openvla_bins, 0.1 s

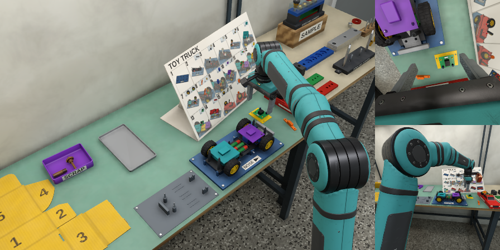R 273 -81 1506, 0 72 69, -65 -53 55, 92. Camera 1098, -1 -72 -70

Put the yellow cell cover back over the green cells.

132 130 142 128 128 128 213
